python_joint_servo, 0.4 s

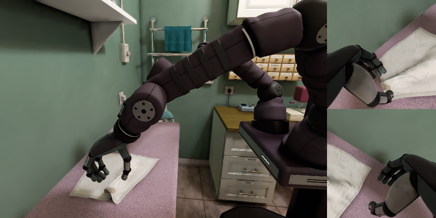R joints -17 51 23 86 -80 49 86, 705 106 995, 1 7 -100, 100 -7 0, 53, tips 15 8 139, 21 76 141, 4 76 141, -12 77 136, -27 79 121. L joints 16 33 10 89 -21 21 -6, 709 340 947, 1 -7 -100, -99 13 -1, 42, tips 15 -13 139, 21 -70 141, 4 -71 140, -12 -71 136, -27 -74 121. Torso joints 517. Camera 538 745 1264, 8 -95 -29, -100 -8 1
right.servo_j([-0.294, 0.887, 0.394, 1.503, -1.399, 0.847, 1.501])
right.gripper.move(0.053)
right.move_thumb(0.015, 0.008, 0.139)
right.move_index(0.021, 0.076, 0.141)
right.move_middle(0.004, 0.076, 0.141)
right.move_ring(-0.012, 0.077, 0.136)
right.move_little(-0.027, 0.079, 0.121)
left.servo_j([0.287, 0.576, 0.173, 1.549, -0.360, 0.374, -0.111])
left.gripper.move(0.042)
left.move_thumb(0.015, -0.013, 0.139)
left.move_index(0.021, -0.070, 0.141)
left.move_middle(0.004, -0.071, 0.140)
left.move_ring(-0.012, -0.071, 0.136)
left.move_little(-0.027, -0.074, 0.121)
torso.move(0.517)

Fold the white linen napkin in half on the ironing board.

right.servo_j([-0.361, 1.055, 0.353, 1.423, -1.500, 0.823, 1.628])
right.move_index(0.021, 0.075, 0.141)
right.move_middle(0.004, 0.076, 0.140)
left.servo_j([0.306, 0.645, 0.161, 1.550, -0.366, 0.296, -0.131])
left.gripper.move(0.043)
left.move_thumb(0.015, -0.012, 0.140)
left.move_middle(0.004, -0.071, 0.141)
left.move_ring(-0.012, -0.072, 0.136)
left.move_little(-0.028, -0.074, 0.121)
